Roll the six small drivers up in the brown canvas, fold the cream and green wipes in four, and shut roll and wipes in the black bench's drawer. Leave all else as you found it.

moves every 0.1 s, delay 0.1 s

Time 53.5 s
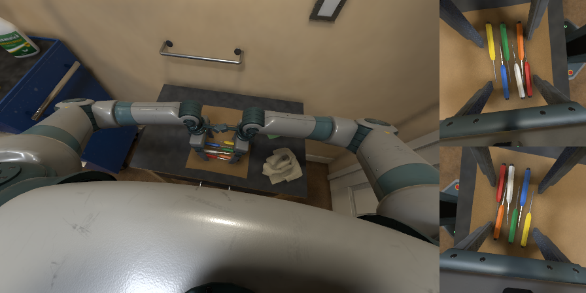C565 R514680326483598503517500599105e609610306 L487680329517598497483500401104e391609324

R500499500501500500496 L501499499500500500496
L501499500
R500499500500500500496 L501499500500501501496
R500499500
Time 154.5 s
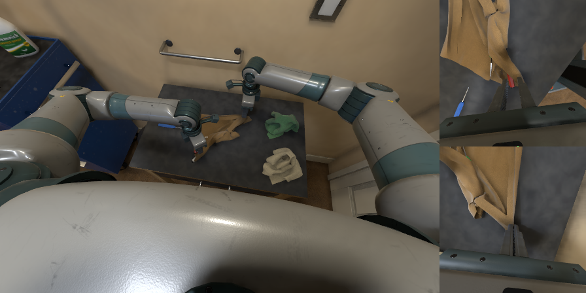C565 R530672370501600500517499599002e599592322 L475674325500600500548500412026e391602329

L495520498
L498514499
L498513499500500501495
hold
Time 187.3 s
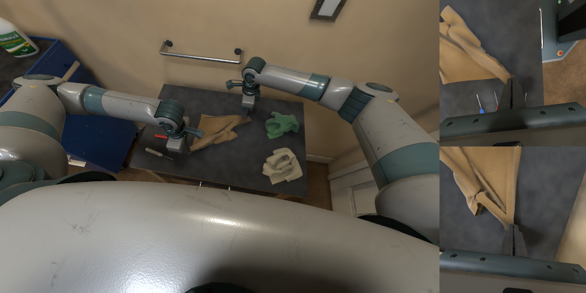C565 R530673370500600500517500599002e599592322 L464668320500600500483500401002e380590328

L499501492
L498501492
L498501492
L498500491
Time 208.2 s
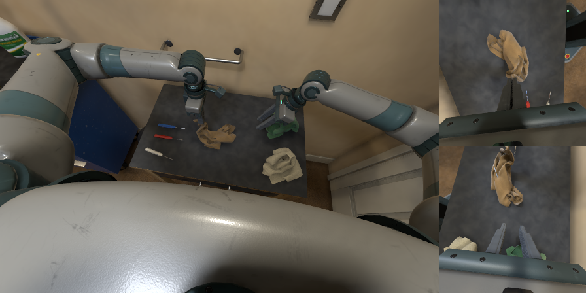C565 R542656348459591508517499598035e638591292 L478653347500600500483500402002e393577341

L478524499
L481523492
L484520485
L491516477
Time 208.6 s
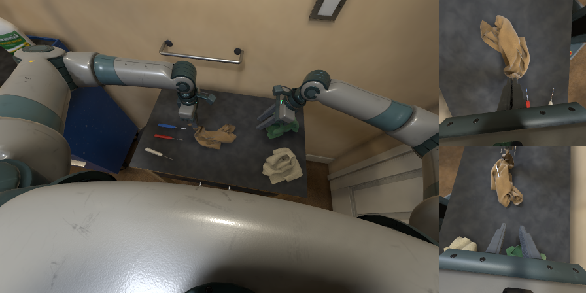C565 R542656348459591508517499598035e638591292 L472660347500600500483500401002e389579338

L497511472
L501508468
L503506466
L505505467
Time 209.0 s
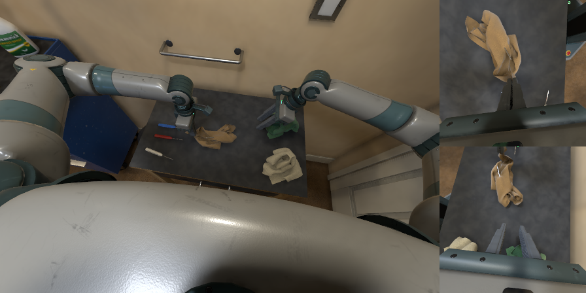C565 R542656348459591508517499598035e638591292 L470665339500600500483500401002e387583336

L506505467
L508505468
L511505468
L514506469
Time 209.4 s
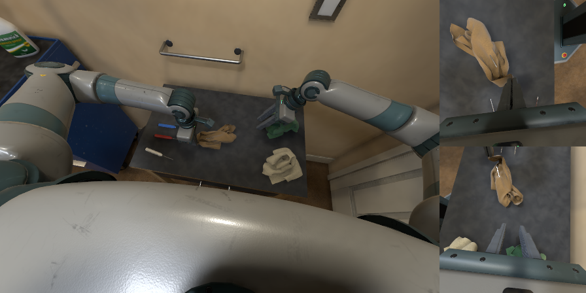C565 R542656348459591508517499598035e638591292 L472667327500600500483500401002e390589335

L516506471
L518507472
L518506473
L519506472
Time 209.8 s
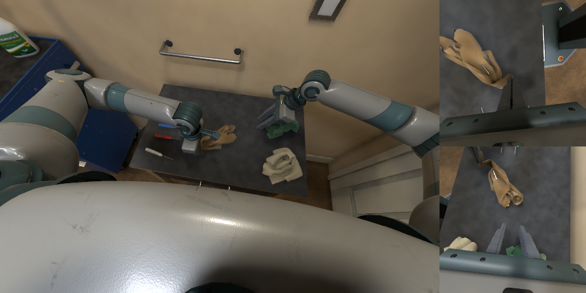C565 R542656348459591508517499598035e638591292 L477669318499600500483500401002e395594336

L518506473
L515505477e523513502
L512504482
hold
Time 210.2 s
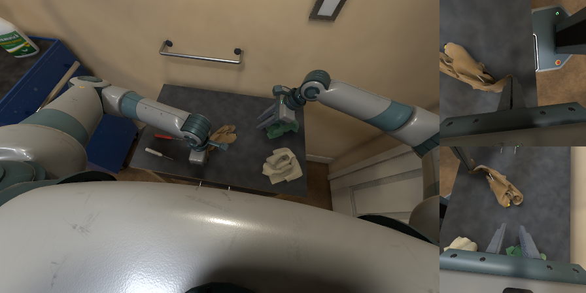C565 R542656348459591508517499598035e638591292 L483672310499600500483500401002e403600336

L503501495
hold
hold
hold
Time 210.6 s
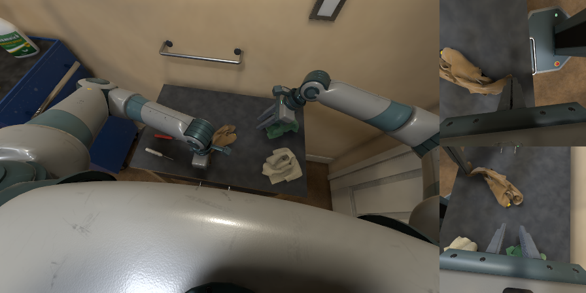C565 R542656348459591508517499598035e638591292 L485673307500600500483500401002e406602337

R496502499500497498500
R491505499501494496500
R485509498501490492500
R480512498501487490497
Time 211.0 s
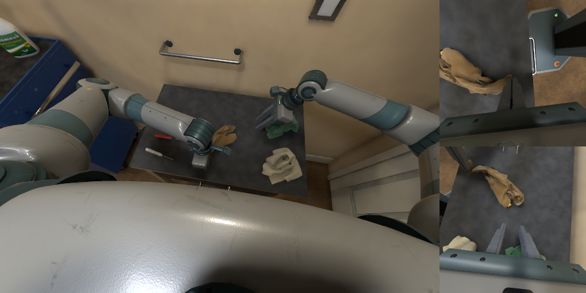C565 R541657348461592507513498599035e637592293 L485673307499600500483500401002e406602337

R478513498501485488500
R478514499501484488500
R478513499501484487500
R478513498502484487500
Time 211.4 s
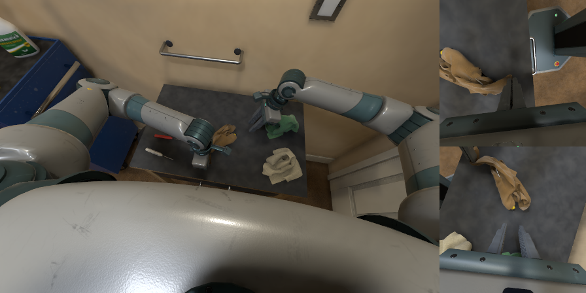C565 R534662347473596502495497600032e627593303 L485673307500600500483500401002e406602337

R478513498502484487500
R478513499502484488500
R478513499501484488500
R479513499501484488500
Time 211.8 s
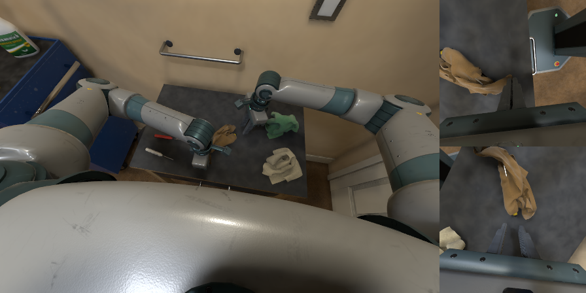C565 R526667347487599500476497597032e615593313 L485673307500600500483500401002e406602337

R482511499501487490500
R487508499501490492500
R493504499
R497501500501497498500
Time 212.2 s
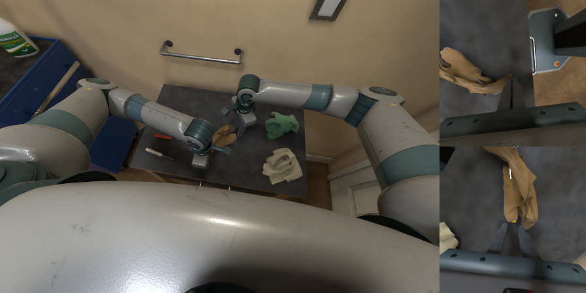C565 R521671347499600499462500592032e603593320 L485673307500600500483500401002e407602336

hold
hold
R503504500500500500495
R506509501
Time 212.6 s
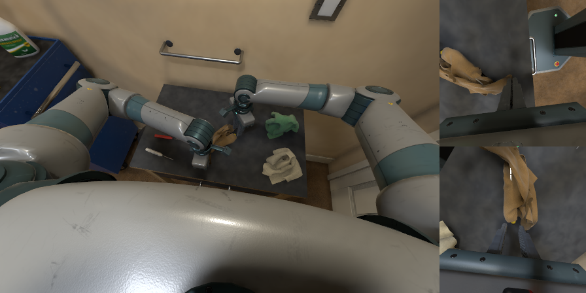C565 R520671347499600500460500592030e600593321 L485673307500600500483500401002e406602337

R508516502500500500497
R507519502
R503519500
R500516499
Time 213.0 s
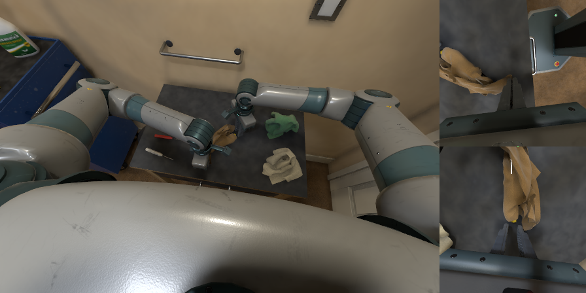C565 R522677348500600500460500592024e601595319 L485673307500600500483500401002e406602337

R495510497
R493505496
R493502496
R495500496
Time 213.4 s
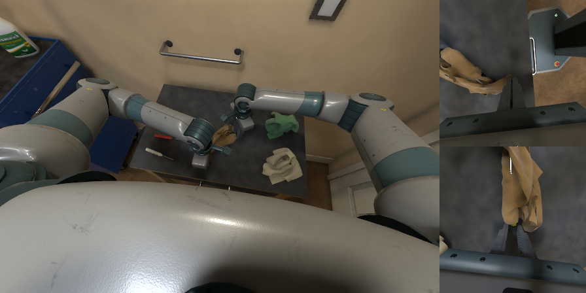C565 R521680348499600500460500592024e600598319 L485673307500600500483500401002e406602337

R497499497
R498499498
hold
R500499499500500500494
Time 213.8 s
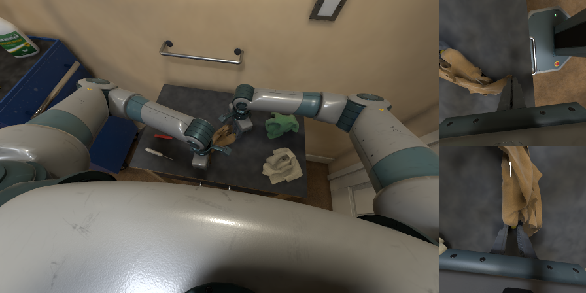C565 R520680347500600500460500592024e599598319 L485673307500600500483500401002e406602337

hold
R500499499500500500494
hold
hold
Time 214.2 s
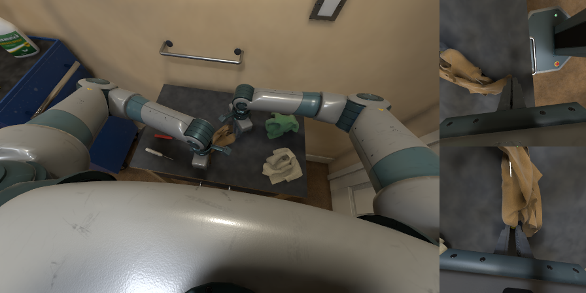C565 R520680347500600500460500592016e599598319 L485673307500600500483500401002e406602337

hold
R500499499500500500494
hold
hold
R501499500
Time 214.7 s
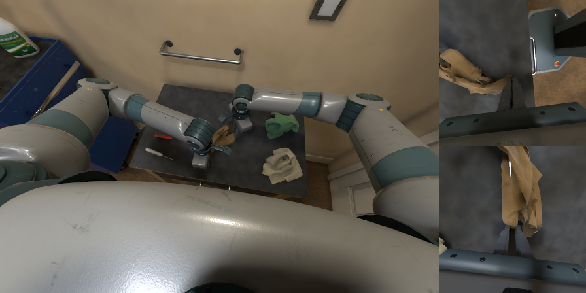C565 R520680347500600500460500592015e599598319 L485673307500600500483500401002e406602337

R503499500
R505499501
R506499502
R507499502
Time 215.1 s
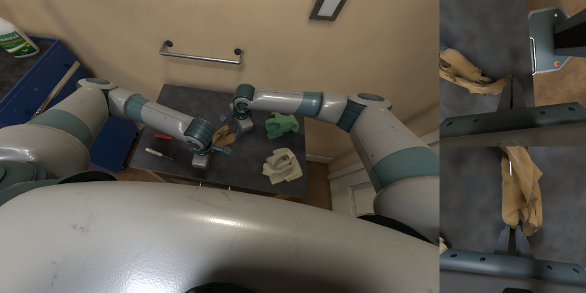C565 R521680348500600500460500592015e600598319 L485673307500600500483500401002e406602337

R507499502
R507499502
R507499502
R507499502
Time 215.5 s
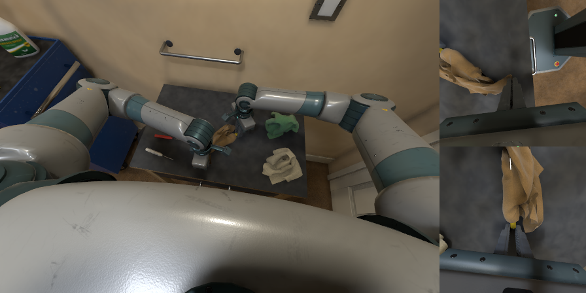C565 R523680348500600500460500592015e601598318 L485673307500600500483500401002e406602337

R507499502
R506499502
R506499502
R507499502
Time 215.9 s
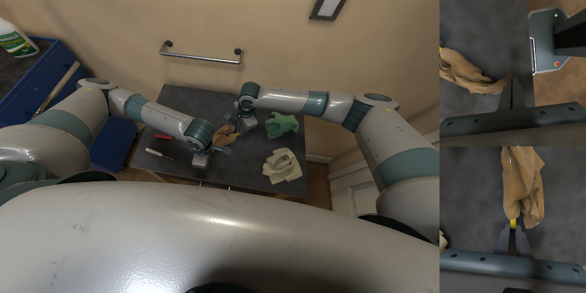C565 R525680349500600500460500592015e602597318 L485673307500600500483500401002e406602337

R507499502
R507499502
R507499502
R507499502
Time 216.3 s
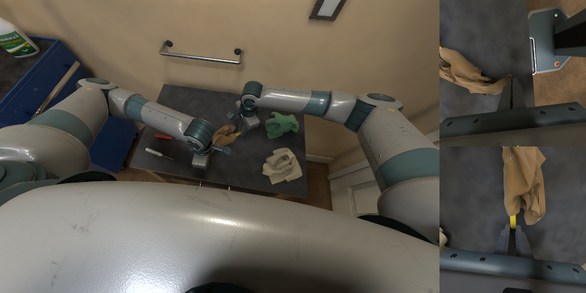C565 R528680351500600500460500592015e604596317 L485673307500600500483500401002e406602337

R507499502
R506498502
R506498502
R507499502
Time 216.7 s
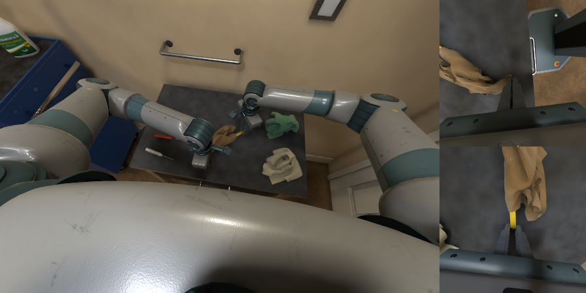C565 R530680351500600500460500592015e606596317 L485673307500600500483500401002e406602337

R507499502
R507499502
R507499502
R507499502
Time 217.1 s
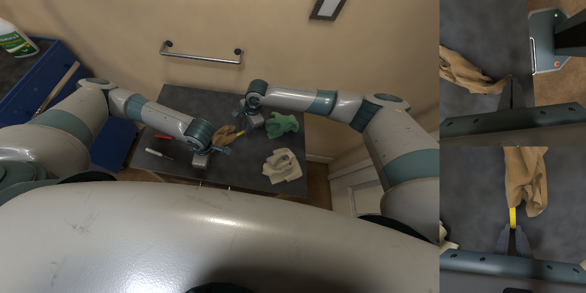C565 R532680352500600500460500592015e607595316 L485673307500600500483500401002e406602337

R506499502
R505499501
hold
hold
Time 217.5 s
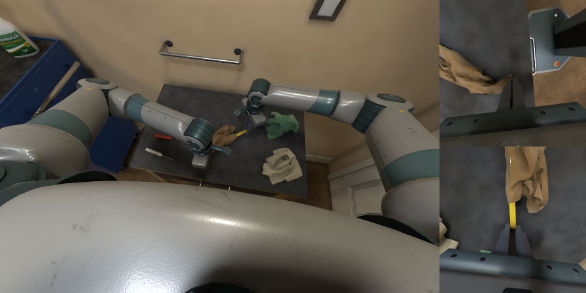C565 R534680353500600500460500592015e608595316 L485673307500600500483500401002e406602337

hold
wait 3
R505499503
R510498508501498500500
R517498514501496500500
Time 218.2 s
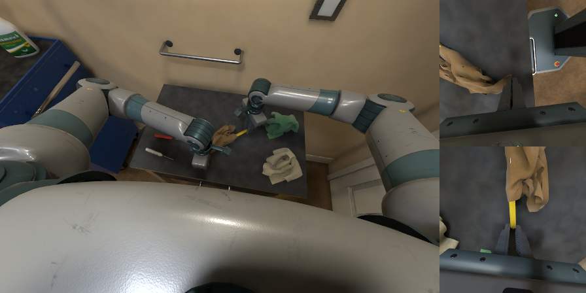C565 R535680354500600500460500592015e609595316 L485673307500600500483500401002e406602337

R521498517500495500500
R523499520500494500500
R523499521500494500500
R521499523501493500500e503491503
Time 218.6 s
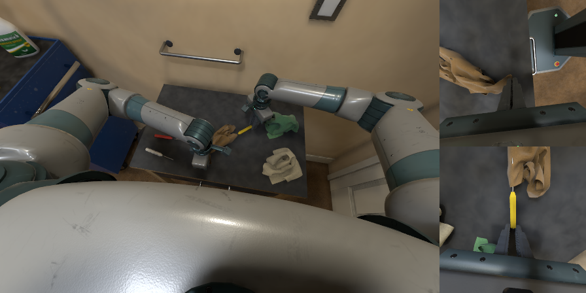C565 R541680360500600500455500589015e611593315 L485673307500600500483500401002e406602337

R519498526501493500500e500490505
R516498529501493500500
R513498530500493500500
R510498530
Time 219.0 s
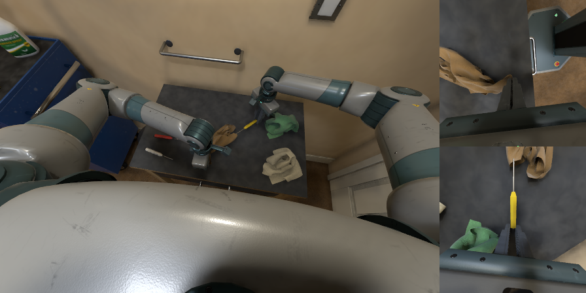C565 R548680369500600500447500585015e612590316 L485673307500600500483500401002e406602337

R508498530501498500500
R505498524501504500500
R502498517501509500500
R499498512501512500500
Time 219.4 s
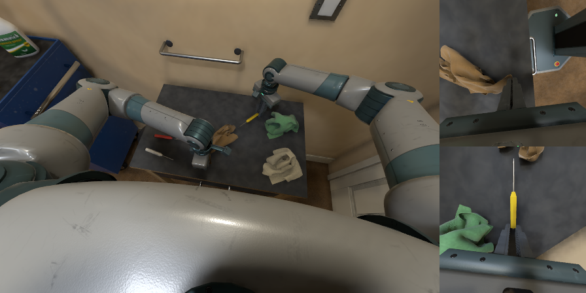C565 R550680379499600500447500585015e608589319 L485673307500600500483500401002e406602336

R498499509500514499500
R498499508500514500500
R498499508500514500500
R498499508501514500500
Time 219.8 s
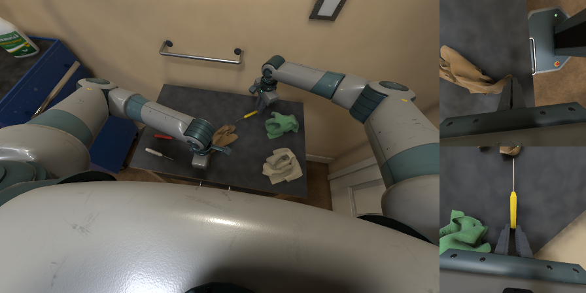C565 R550680382500600500461500592015e605589320 L485673307500600500483500401002e406602336

R498499509501514500500
R498498508500514500500
R498498509500514500500
R497498508500513500500
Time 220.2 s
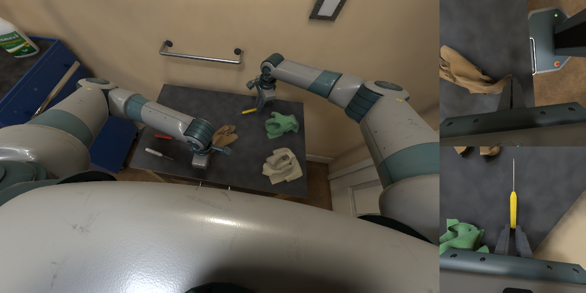C565 R549679386500600500479500598015e602590322 L485673307500600500483500401002e406602336

R498499508500513500500
R498499507500513500500
R499500507500513500500
R498500505501512500500
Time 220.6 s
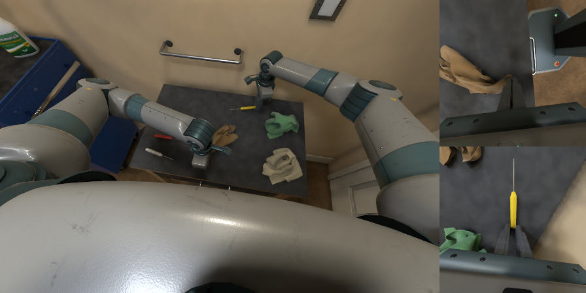C565 R548679389500600500494500600015e599591323 L485673307500600500483500401002e406602336

R498500504501511500500e492499505
R498500503500510500500
R498500502500509500500
R498500501500509500500
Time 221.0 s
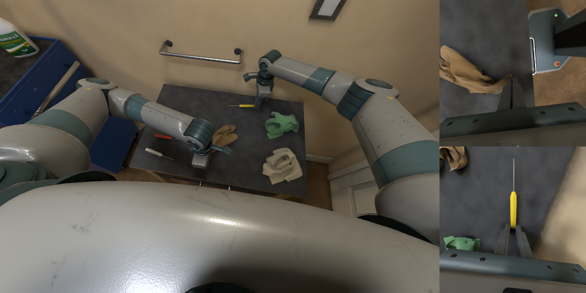C565 R548680390500600500507500600015e597590323 L485672307500600500483500401002e406602336

R499500501500509500500
R499500501500508500500
R499500501500506500509
hold
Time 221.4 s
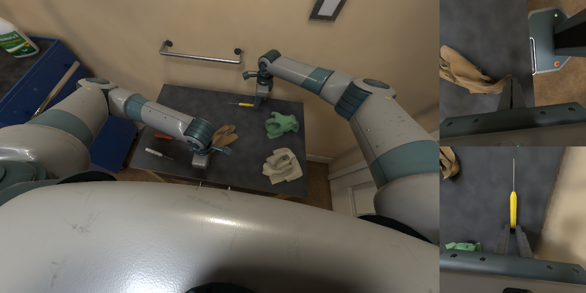C565 R547680391500600500516500599015e596591324 L485672307500600500483500401002e406602336

R499499499500501500514
R500499499500500500512
R500497499
R500490498
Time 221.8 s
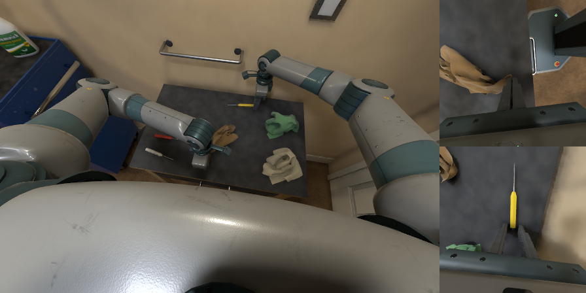C565 R547680391500600500517500599028e595591324 L485672307500600500483500401002e406602336

R499480495500500500504
R494473486500496500500
R487470475500490500507
R481475463500485500500
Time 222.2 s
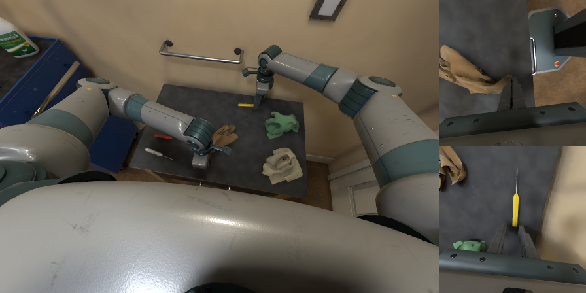C565 R546674389500600500515500599035e598589324 L485672307500600500483500401002e406602336

R475481455500481500500
R473486450500479500500
R471487448500477500504e508495498
R471488447499477500500
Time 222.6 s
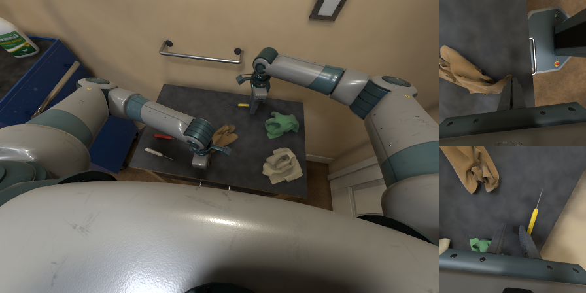C565 R538668374500600501493499600039e604587322 L485672307500600500483500401002e406602337

R472488449499478500500
R476490456499481500500
R482493467499486500500
R489496480499492500500
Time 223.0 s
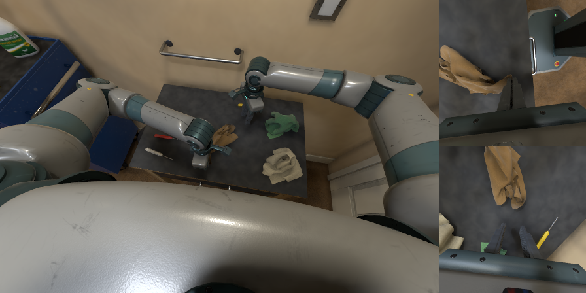C565 R529664358500600501469499595039e605585322 L485672307500600500483500401002e406602337

R495498490499496500500
hold
hold
hold
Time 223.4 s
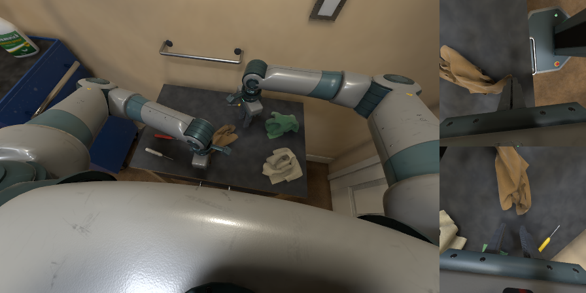C565 R527664355500600501464499593039e605585322 L485672307500600500483500401002e406602337

R491506502500504500503
R481514506500508500500
R470523510499512500500
R467529513499514500500
R474530510500511500500
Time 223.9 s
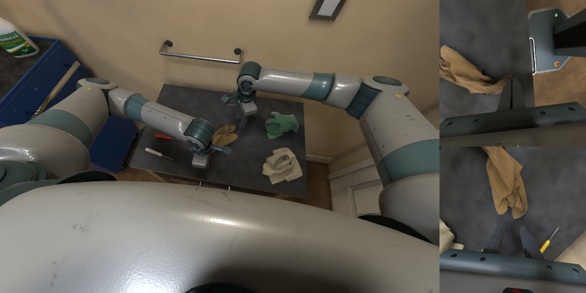C565 R522668357500600500471500596042e599588323 L485672307500600500483500401002e406602337

R485528505
R495522501
R499516499
R501509499
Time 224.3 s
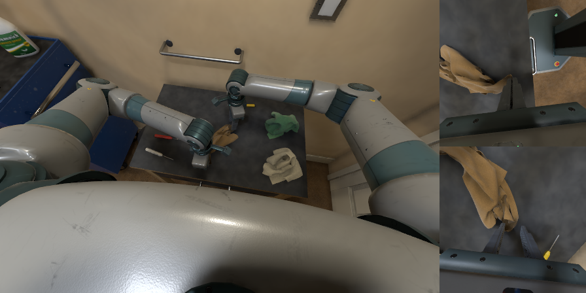C565 R515678360500600499480501598042e590595324 L485672307500600500483500401002e406602337

hold
hold
hold
hold
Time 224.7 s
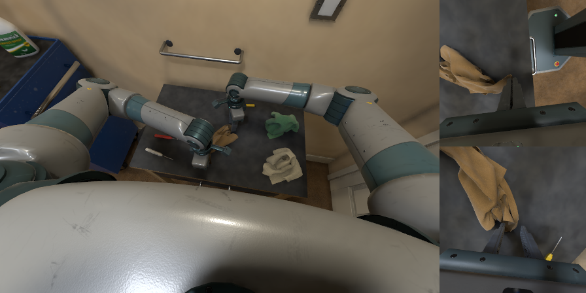C565 R515680360500600500480500598042e590596323 L485672307500600500483500401002e406602337

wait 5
R501500499
R501501499
hold
R500501499
R500501499
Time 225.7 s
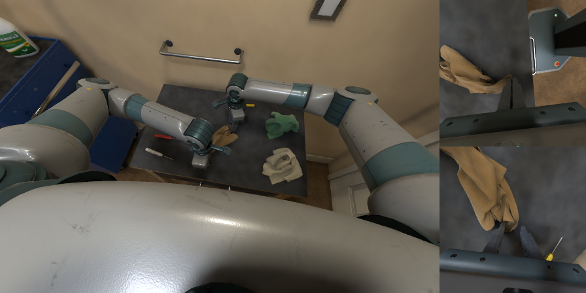C565 R515680360500600500480500598042e590596323 L485672307500600500483500401002e406602337

R500502499500500501496
R500502499
hold
hold
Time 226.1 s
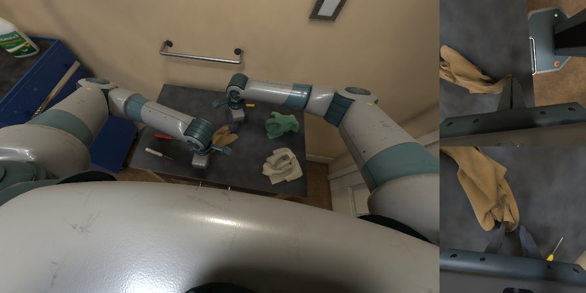C565 R515681360499600500480500598038e591597323 L485672307500600500483500401002e406602337

R500501500500500500495
hold
R500501500501500500496 L500499499
hold
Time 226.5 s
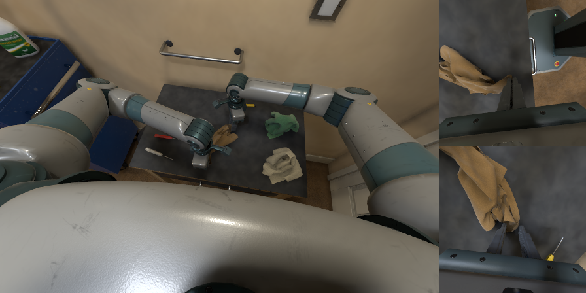C565 R515681360499600499480501598030e590597323 L485672307500600500483500401002e406602337

R500500500501500500495
hold
R500500501501500500495
hold
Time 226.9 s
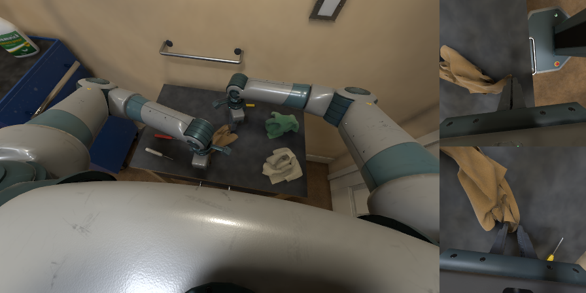C565 R515681360500600499480501598021e590597323 L485672307500600500483500401002e406602337

R501501500
hold
R501501500500500500495
hold
R500500500501500500496
